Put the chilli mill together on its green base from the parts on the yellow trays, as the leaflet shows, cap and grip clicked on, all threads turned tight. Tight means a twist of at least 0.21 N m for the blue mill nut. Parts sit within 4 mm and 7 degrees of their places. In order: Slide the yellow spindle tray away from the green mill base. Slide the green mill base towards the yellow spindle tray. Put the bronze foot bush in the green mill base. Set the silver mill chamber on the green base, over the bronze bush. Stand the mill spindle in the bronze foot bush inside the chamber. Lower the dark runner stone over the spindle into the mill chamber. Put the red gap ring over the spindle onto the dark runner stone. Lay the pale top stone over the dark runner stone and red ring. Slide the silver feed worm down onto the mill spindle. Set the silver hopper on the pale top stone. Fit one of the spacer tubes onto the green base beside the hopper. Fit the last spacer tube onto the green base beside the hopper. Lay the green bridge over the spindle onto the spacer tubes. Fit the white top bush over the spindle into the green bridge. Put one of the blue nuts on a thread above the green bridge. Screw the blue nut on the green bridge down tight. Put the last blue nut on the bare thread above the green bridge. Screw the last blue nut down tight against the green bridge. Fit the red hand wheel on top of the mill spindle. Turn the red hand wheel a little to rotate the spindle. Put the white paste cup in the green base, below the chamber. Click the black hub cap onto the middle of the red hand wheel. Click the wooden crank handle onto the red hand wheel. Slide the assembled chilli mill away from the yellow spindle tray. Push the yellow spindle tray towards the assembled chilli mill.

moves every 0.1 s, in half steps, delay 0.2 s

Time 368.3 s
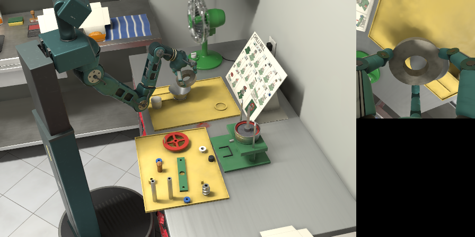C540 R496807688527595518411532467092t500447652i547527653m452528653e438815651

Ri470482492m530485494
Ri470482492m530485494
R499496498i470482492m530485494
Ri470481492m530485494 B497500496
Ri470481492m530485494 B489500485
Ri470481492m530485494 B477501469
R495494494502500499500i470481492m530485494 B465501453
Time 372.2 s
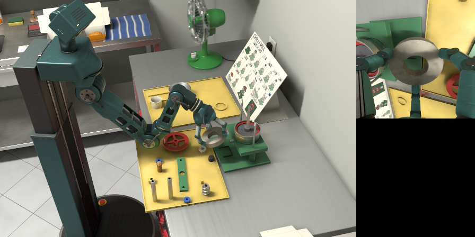C540 R524807579533594498411532531092t500447652i547527653m452528653e456815587

R500484500i470480492m530488494
R498462501i470480492m530488494
R503434507502506504500i470480492m530488494
R513414516503516512500i470481492m530488494
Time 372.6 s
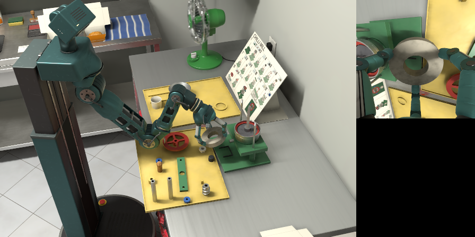C540 R525805579533594498411532531092t500447652i547527653m452528653e459813587

R529404523506522515500i471481492m530488494
R545406525505522513500i470481492m530488494
R561412523504520516500t501522496i470480492m530488494
R574418522505520522500t501522496i470480492m530488494
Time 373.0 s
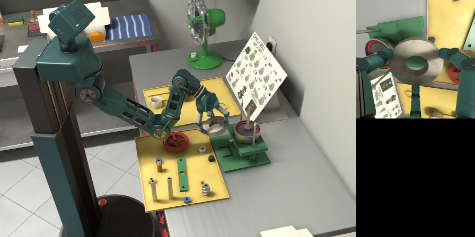C540 R528788582526597497413524542092t500447652i547527653m452528653e475795591

R579428518505518524500i470480492m530488494
R579438518503516518500i470480493m530488495
R573450515503514512500i470480493m530488495
R559466513501510508500i470480492m530488494
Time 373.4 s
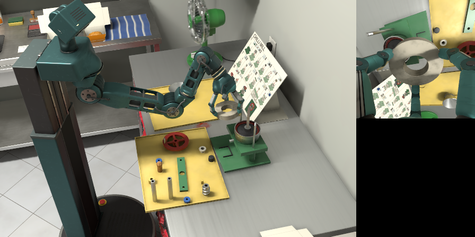C540 R543773586510600498417509554092t500447652i547527653m452528653e486768595

R544480508502508506500i470480492m530488494
R540488507502508504500i470480492m530488494
R542488507502508504500i470480493m530488495
R540508507502504504500i470480493m530488495
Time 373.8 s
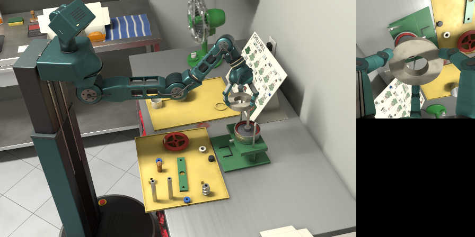C540 R554767589502600499421502561092t500447652i547527653m452528653e488750596

R533542506503502501500i470480492m530489495
R524578505i470480492m530489495
R514594503i470480492m529489494
R507598501t501521497i470480493m529489495
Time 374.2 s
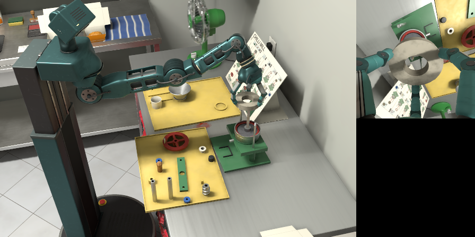C540 R561772590499600500423499563092t500447652i547527653m452528653e488742596

R502596499t501521497i470480493m529489495
R498586501t501521497i470480492m529489495
R496568500i470480492m529489495
R498544501i470480492m529489495
